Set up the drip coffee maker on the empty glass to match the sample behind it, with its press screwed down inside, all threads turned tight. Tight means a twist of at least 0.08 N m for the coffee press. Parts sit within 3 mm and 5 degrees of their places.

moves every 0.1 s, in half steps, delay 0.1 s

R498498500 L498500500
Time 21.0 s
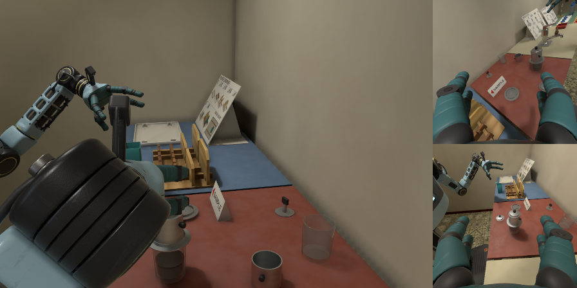C518 R473544348484537592599506515112t519434631i519566631m481566631r481434631e426572281 L434551486580530448440532426112t519566631i519434631m481434631r481566631e343583480

R498494500 L498494500
R498480498e502482500 L498478498e500482502
R498462498e502464500 L498460498e500464502
R496448498e502450500 L498448498e500450502
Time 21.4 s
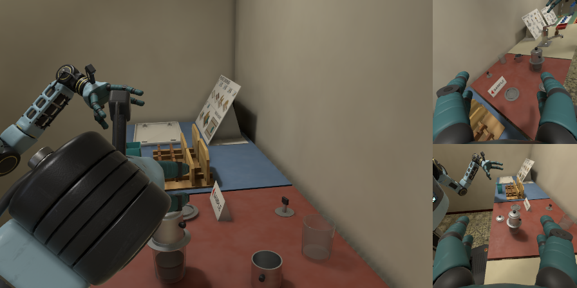C518 R473542348483537592599506515112t519434631i519566631m481566631r481434631e426572281 L434548486580530448440531426112t519566631i519434631m481434631r481566631e343583481

R496446500e502448500 L496446500e502448500
R496454500e498450500 L498454500e500452496
R498470500e496466500 L498470500e499466494
hold
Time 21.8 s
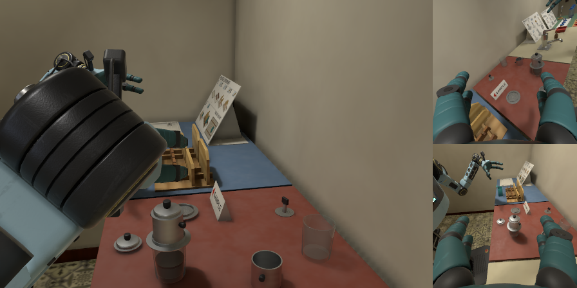C518 R473532348483537591599506515112t519434631i519566631m481566631r481434631e426561281 L434539486580530448440531426112t519566631i519434631m481434631r481566631e343572480

hold
hold
hold
B502506500
B506518500
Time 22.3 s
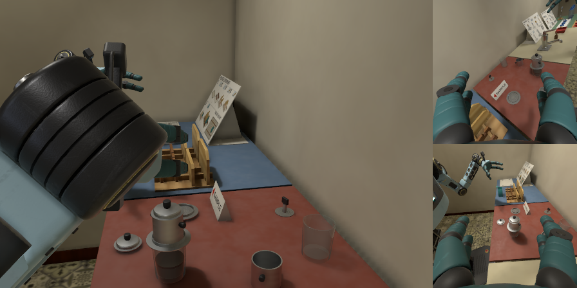C518 R473532348483537592599506515112t519434631i519566631m481566631r481434631e426561282 L434539486580531448440532426112t519566631i519434631m481434631r481566631e342572481

B511533500
B515544500
B517550500
B516549499
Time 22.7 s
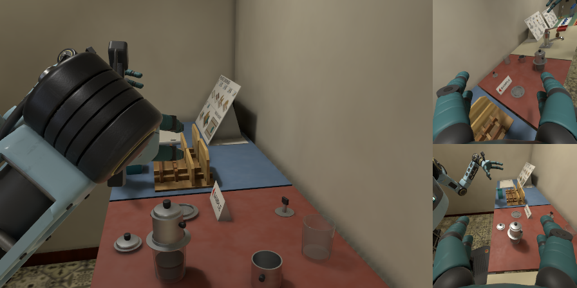C518 R469532367483537591599506515112t519434631i519566631m481566631r481434631e423561299 L430539505580530448441531426112t519566631i519434631m481434631r481566631e339572499

B513542499
B509529500
B505514500
hold
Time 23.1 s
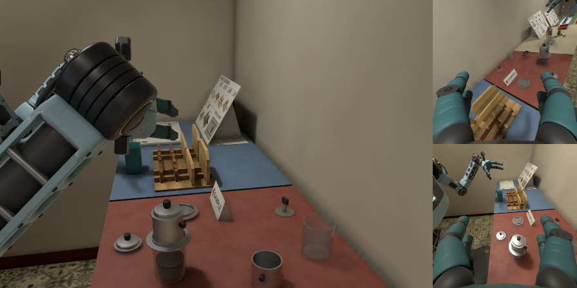C518 R466532382484537591599506515112t519434631i519566631m481566631r481434631e419561313 L427539519580530448440531426112t519566631i519434631m481434631r481566631e336572512

hold
hold
hold
hold
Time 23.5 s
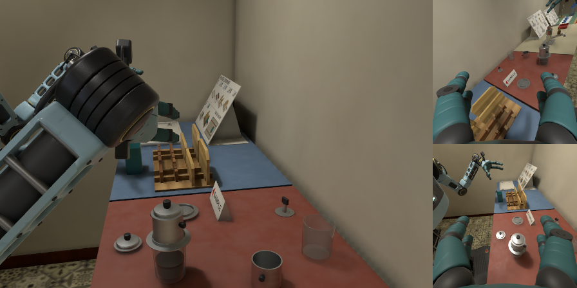C518 R467532379484537592599506515112t519434631i519566631m481566631r481434631e420561313 L428539517580531448440532426112t519566631i519434631m481434631r481566631e337572512

hold
hold
hold
hold
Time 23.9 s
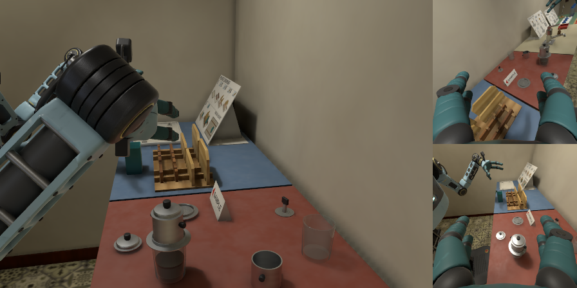C518 R467532380484537592599506515112t519434631i519566631m481566631r481434631e420561313 L428539518580530448440531426112t519566631i519434631m481434631r481566631e337572512

hold
hold
R511510507498506500500t500511500i500490500m500490500r500510500 Lt500489500i500511500m500511500r500489500
R528524513498514498500t500504501i500494502m500494502r500506502 Lt500488500i500512500m500512500r500488500
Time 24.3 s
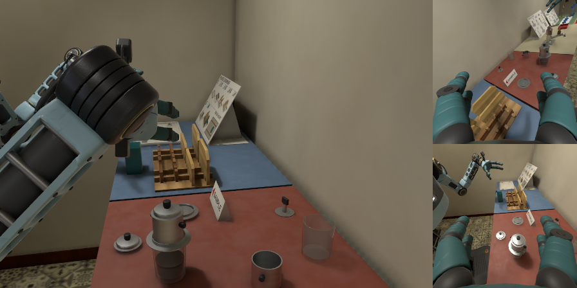C518 R467533380484537592599506514112t519436631i519564631m481564631r481436631e420561313 L428539518580530448440531426112t519564631i519436631m481436631r481564631e337572512

R557546524494528499500t500514504i500477505m500477505r500523505 Lt500489500i500511500m500511500r500489500
R581566535492540497500t500503499i500497499m500497499r500503499 Lt500497500i500505501m500505501r500495501
R598580543490548497500t500501499i500501498m500501498r500499498 Lt500486501i500522501m500522501r500478501
R604586546490552497500t500497497i500506496m500506496r500494496 Lt500496501i500506501m500506501r500494501
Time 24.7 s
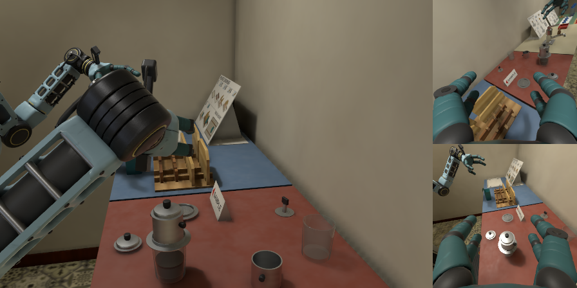C518 R481543386503541591600506495092t519445632i519553633m481553633r481447633e419562313 L428539518580530448440531426087t519552632i519449632m481449632r481551632e337572512

R606588548488554497500t500501499i500501498m500501498r500499498e506494497 Lt500487500i500520500m500520500r500480500
R608588548488554497500t500510501i500485502m500485502r500515502 Lt500506499i500492498m500492498r500508498
R608588548488554497500t500502500i500498500m500498500r500502500
R608588548490556499500t500510501i500484501m500484501r500516501 Lt500508499
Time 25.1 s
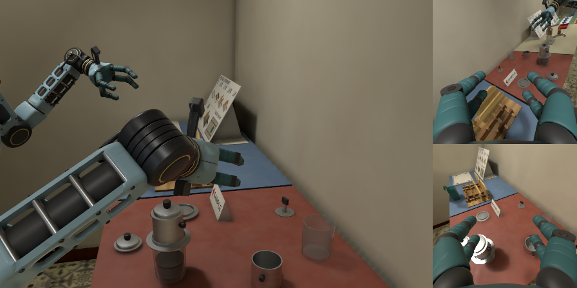C518 R501559395530547583593504464083t519449632i519549633m481549633r481451633e423560313 L428539518580530448440532426079t519549632i519454632m481454632r481546632e337572512

R608586550490556501500t500497499i500505498m500505498r500495498
R608586550490556501500t500497499i500505499m500505499r500495499e567506541
R610586548490554501500e567534571
R610586550490554501500e560558602 Li500499500m500499500r500501500
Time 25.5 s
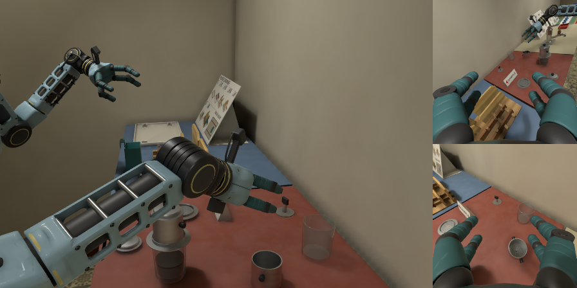C518 R521575403553553566577503436089t519447631i519552632m481552632r481448632e434560319 L428539518580530448440531426087t519552631i519449631m481449631r481551631e337572512

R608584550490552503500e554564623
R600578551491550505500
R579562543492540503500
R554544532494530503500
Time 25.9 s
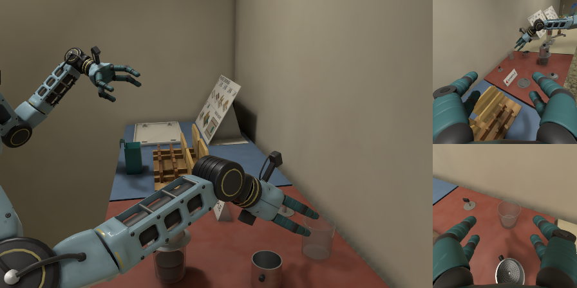C518 R540590412567558546555501417091t519446631i519554631m481554631r481446631e443570340 L428539518580531448440531426088t519552631i519448631m481448631r481552631e337572512

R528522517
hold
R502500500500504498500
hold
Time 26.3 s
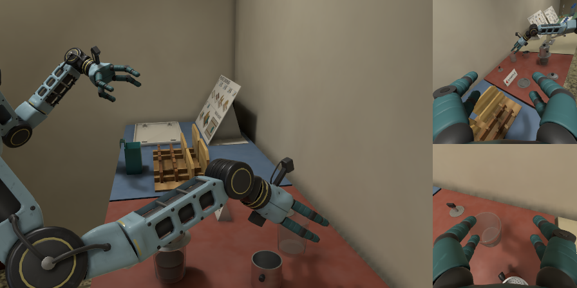C518 R544593414570559540550500413091t519446631i519554631m481554631r481446631e444571346 L428539518580530448440531426088t519552631i519448631m481448631r481552631e337572512

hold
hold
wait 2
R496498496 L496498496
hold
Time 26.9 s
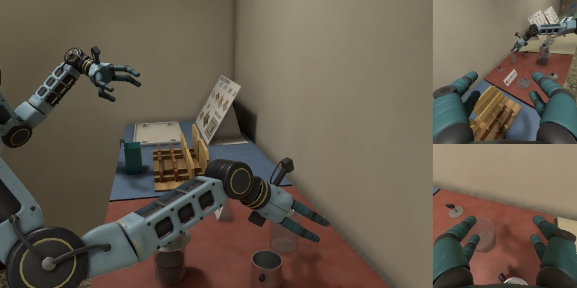C518 R544593414571559539549500413091t519446631i519554631m481554631r481446631e444571346 L428539518580530448440531426088t519552631i519448631m481448631r481552631e337572512

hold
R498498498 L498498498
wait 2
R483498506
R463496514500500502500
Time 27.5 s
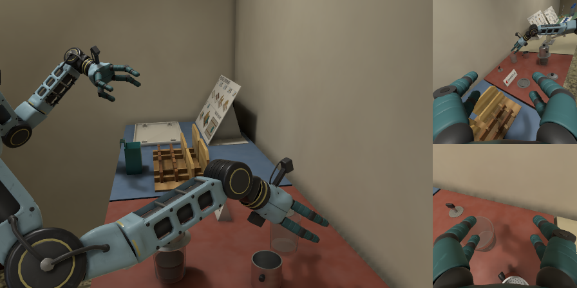C518 R544593414571559539549500413091t519446631i519554631m481554631r481446631e444571346 L427539518580530448440531426088t519552631i519448631m481448631r481552631e336572512

R434496526498500502500
R415496534498500504500
R419498531
R436498525
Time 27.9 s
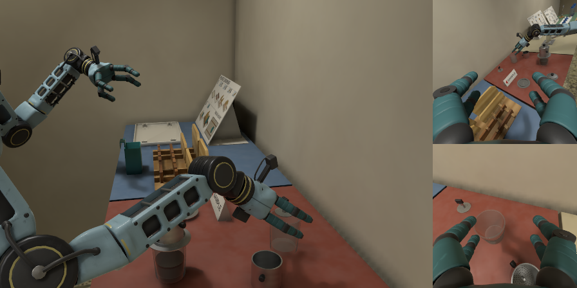C518 R532592418570560539549500413091t519446631i519554631m481554631r481446631e439575345 L427539518580530448440531426088t519552631i519448631m481448631r481552631e336572512

R463500514
R485500506
hold
hold
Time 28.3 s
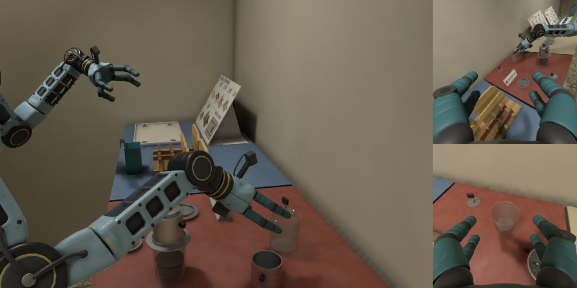C518 R526592421569561539549500413091t519446631i519554631m481554631r481446631e437576345 L427539518580530448440531426088t519552631i519448631m481448631r481552631e336572512

hold
R504504502t500501500
R513514507t500505501i500495501m500495501r500506501e513494507
R526528515t500503500i500497500m500497500r500503500e524488513
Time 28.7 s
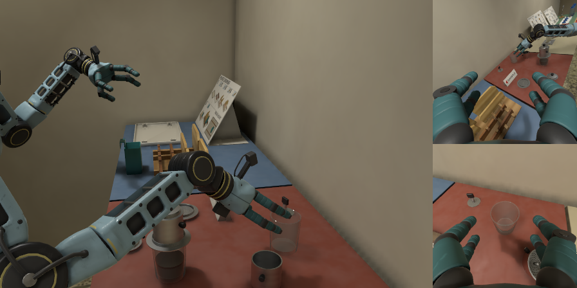C518 R527593422569561539549500413089t519447631i519553632m481553632r481447632e438575345 L427539518580530448440531426088t519552631i519448631m481448631r481552631e336572512

R539540520498500500500t500504501i500494501m500494501r500506501e531486521
R543546521t500500499i500500499m500500499r500500499e531486527
R541546521t500499500e530488531
R532536516r500498499
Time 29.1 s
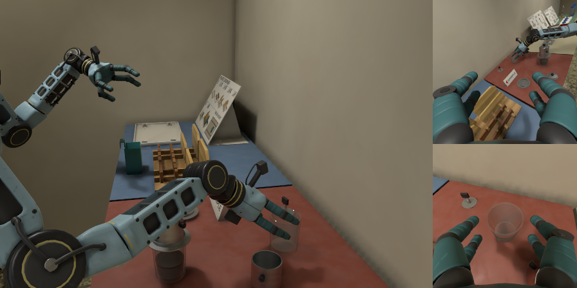C518 R534601425569561538549500413084t519450631i519550631m481550631r481450631e443573349 L427539518580530448440531426088t519552631i519448631m481448631r481552631e336572512

R524528513t500505500i500496500m500496500r500504500
R515518508t500505500i500495500m500495500r500505500
R511512507i500495500m500495500
Rt500505500i500495500m500495500r500505500
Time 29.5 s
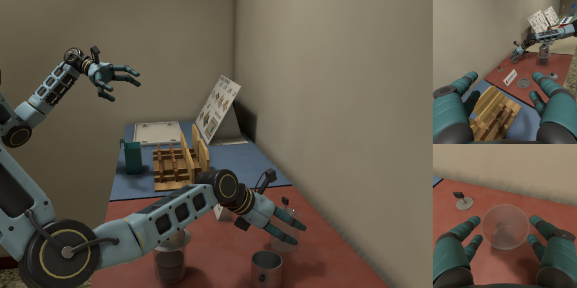C518 R538605428569561538549500413077t519454631i519547631m481547631r481454631e445573353 L427539518580530448440531426088t519552631i519448631m481448631r481552631e336572512

R502502500t500505500i500495500m500495500r500505500
Rt500505500i500495500m500495500r500505500
Rt500505500i500495500m500495500r500505500
Rt500505500i500495500m500495500r500505500
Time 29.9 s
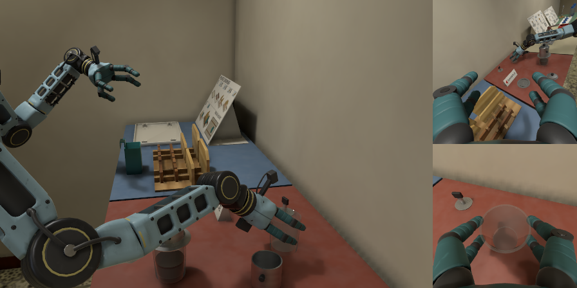C518 R539606428569561538549500413066t519459631i519542631m481542631r481459631e445572354 L427539518580530448440531426088t519552631i519448631m481448631r481552631e336572512

Rt500505500i500495500m500495500r500505500
Rt500499500i500501500m500499500r500505500
Rt500499500i500501500r500501500
Rt500505500i500493500m500493500r500506500
Rt500510499i500485499m500486499r500513499
Rt500513498i500480497m500481497r500518497
Ri500482498r500518497
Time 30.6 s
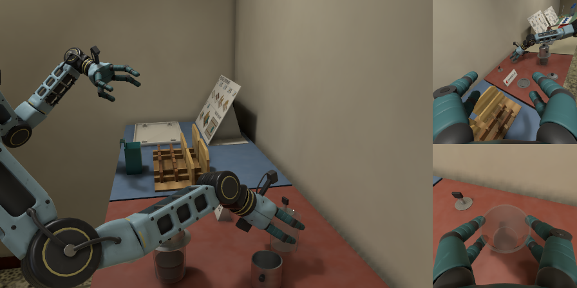C518 R539606428569561538549500413062t519462631i519540631m481539631r481463631e445572354 L427539518580530448440531426088t519552631i519448631m481448631r481552631e336572512

R498494498
R498490498t500511499m500482498
R496478498
R490464503502502500500e513486486
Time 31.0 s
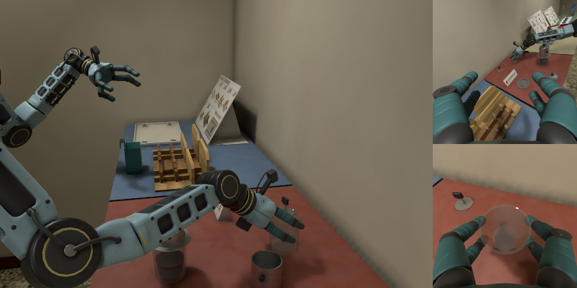C518 R538604428569561538549500413061t519462631i519539631m481539631r481463631e445572353 L428539518580530448440531426088t519552631i519448631m481448631r481552631e336572512

R473454511502506500500e549440454
R455458513502512500500e585384432
R442472507500516500500e598346440
R439488495498520502500e587342470
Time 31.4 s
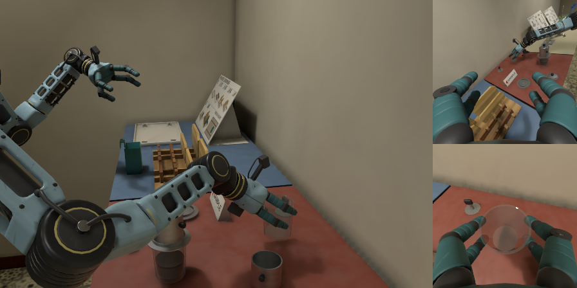C518 R532597431572560535544500410061t519462631i519539631m481539631r481463631e457557344 L427539518580530448440531426088t519552631i519448631m481448631r481552631e336572512

R441494491498522504500e569360502
R441494493500522504500e546400519
R436492499500522502500e529438529
R417494512498528502500e521470546
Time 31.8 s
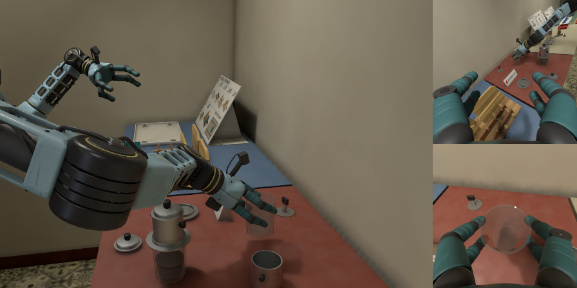C518 R521596431575561526532501405061t519462631i519539631m481539631r481463631e466538345 L427539518580530448440531426088t519552631i519448631m481448631r481552631e336572512

R396500522498534502500e518496566
R382512526498540502500e514514583
R380522524500540500500e509518596
R397532518500534500500e507506596
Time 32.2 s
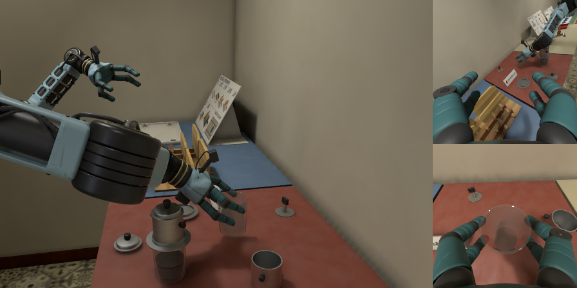C518 R505597433578561511513500401061t519462631i519539631m481539631r481463631e468537354 L427539518580530448440531426088t519552631i519448631m481448631r481552631e336572512

R423536511500526500500e504500584
R454534503e501496560
R478530501e498500538
R492520499e500494520
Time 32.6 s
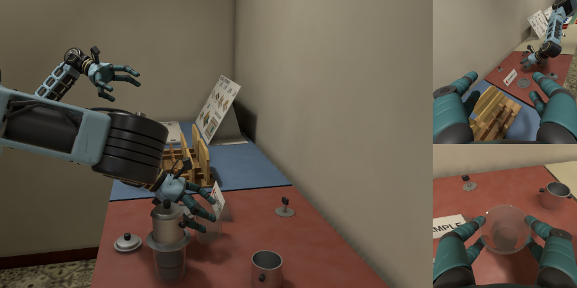C518 R493604435579561500499500400061t519462631i519539631m481539631r481463631e469538369 L427539518580530448440531426088t519552631i519448631m481448631r481552631e336572512

R498512498e502490514
R498504498500500500500
hold
hold
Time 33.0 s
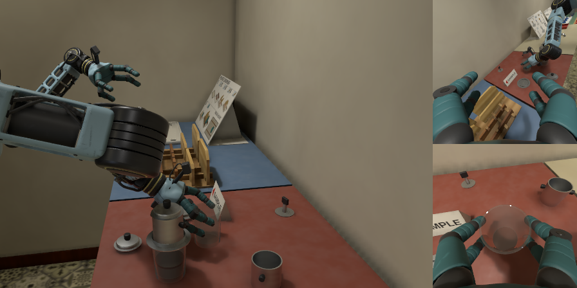C518 R492606435579561499499500400061t519462631i519539631m481539631r481463631e469537371 L427539518580530448440531426088t519552631i519448631m481448631r481552631e336572512

hold
Rt500506499i500491499m500491499r500509499
Rt499500500i500499500m500499500r500501500
Rt500498500i500502500m500502500r500498500
Rt500496500i500504500m500504500r500496500
Rt500490500i500510500m500510500r500488500
Rt500485500i500516500m500514500r500484500
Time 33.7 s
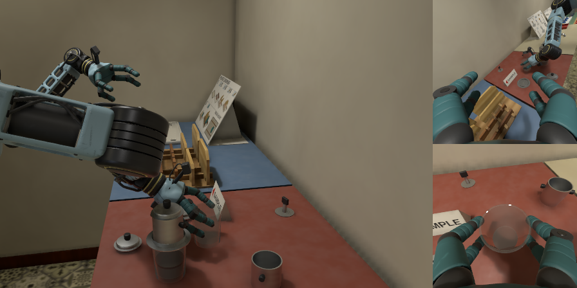C518 R492606435579561499499500400068t519458631i519542631m481542631r481460631e469537371 L427539518580530448440531426088t519552631i519448631m481448631r481552631e336572512

Rt500489500i500510500m500511500r500488500
Rt500495500m500506500
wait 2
R498496498
R494492497e503488506
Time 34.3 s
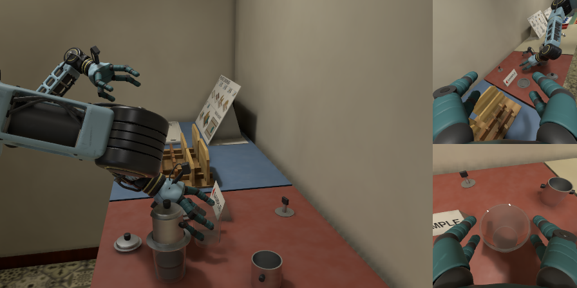C518 R492606435579561499499500400091t519446631i519553631m481553631r481447631e469537371 L427539518580530448440531426088t519552631i519448631m481448631r481552631e336572512

R486484498e503480512
R475476497e504476514
R462466498e504470518
R452456500e504462522
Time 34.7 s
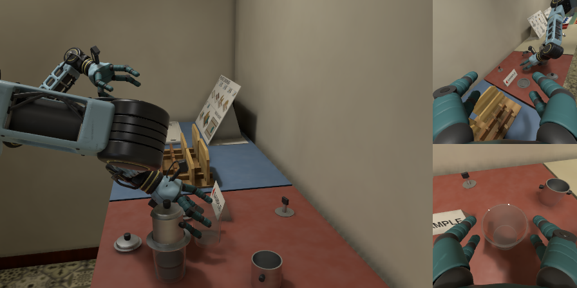C518 R490603435579561500499500400091t519446631i519554631m481553631r481447631e470533373 L427539518580530448440531426088t519552631i519448631m481448631r481552631e336572512

R446450506499498506500t500496500i500505500m500505500r500495500e504462518
R448450520498492514500
R457460547498484532500i500504500
R469472578494472551500
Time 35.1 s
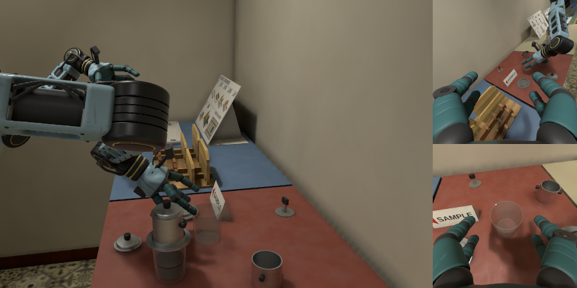C518 R480595438576565502502500400098t519443631i519557631m481557631r481443631e470527375 L427539518580530448440531426088t519552631i519448631m481448631r481552631e336572512

R481490601490462568500
R487504612487456578500
R492526610483454582500
R495552597481454581500
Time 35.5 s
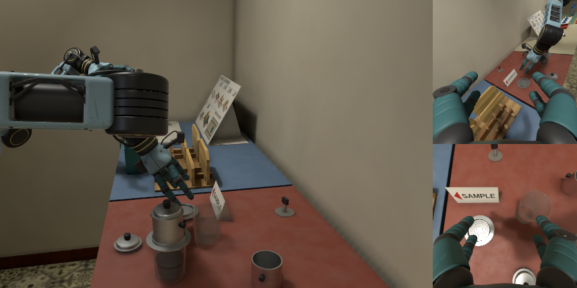C518 R477594453549587507521497402099t519442631i519558631m481558631r481442631e470524378 L427539518580530448440531426088t519552631i519448631m481448631r481552631e336572512

R497564575482460569500
R498558551486468550500
R497540529492480531500
hold
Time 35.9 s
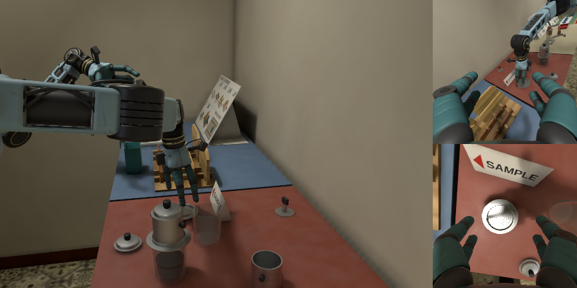C518 R475605468504600501546498411099t519442631i519558631m481558631r481442631e464532394 L427539518580530448440531426088t519552631i519448631m481448631r481552631e336572512

R498506502501496506500
hold
hold
hold
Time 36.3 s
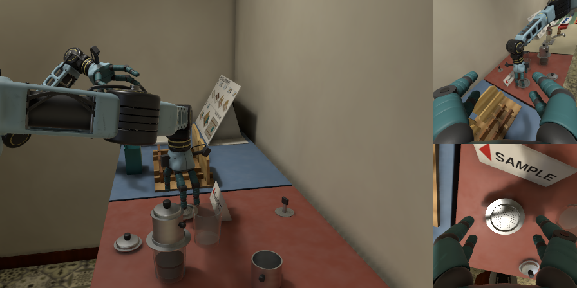C518 R475607469500600500549500413099t519442631i519558631m481558631r481442631e463533395 L427539518580530448440531426088t519552631i519448631m481448631r481552631e336572512

R500510496t500503501i500497501m500497501r500503501
R500522496t500507502i500491502m500491502r500509502
R500540496t500502500i500497500m500498500r500502500
R500554498t500504500i500494501m500494501r500506501
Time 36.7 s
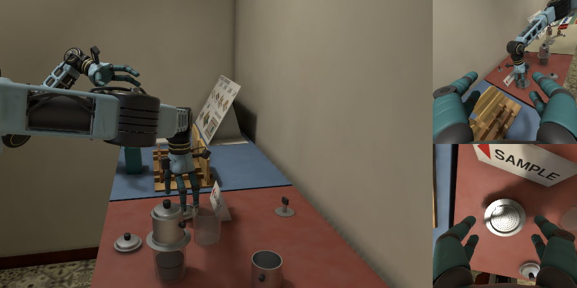C518 R475609469500600500549500413091t519446632i519554632m481554632r481446632e463534395 L427539518580530448440531426088t519552631i519448631m481448631r481552631e336572512

R500556498t500497499i500503499m500503499r500497499
R500548498t500503500i500498499m500498499r500501499
R500532496t500503500r500501499
R500518496r500502499
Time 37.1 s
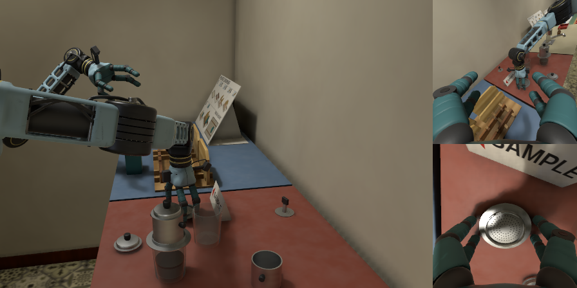C518 R475619469500600500549500413088t519448631i519552631m481553632r481447632e460539398 L427539518580530448440531426088t519552631i519448631m481448631r481552631e336572512

R498510496t500504500i500496500m500496500r500503500
Rt500504500i500495500m500495500r500504500
Rt500505500r500505500
Rt500505500i500494500m500494500
Rt500505500i500494500m500494500r500506500
Rt500506500i500493500m500493500r500506500
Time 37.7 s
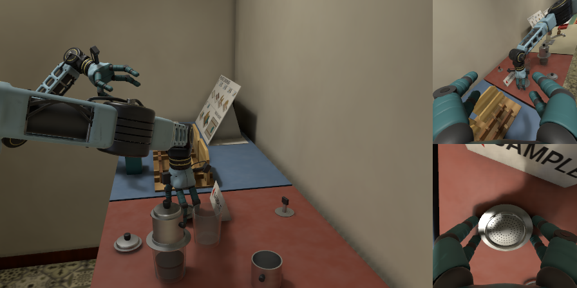C518 R475619469500600500549500413084t519451631i519550630m481552630r481449631e460539398 L427539518580530448440531426088t519552631i519448631m481448631r481552631e336572512

Rt500501501i500493501m500493501
Ri500493501m500492501r500507501
R500508496i500498501m500497501r500502501
R500506496t500506500i500493501m500493501r500507501
R498498498t500510500i500487501m500487501r500513501
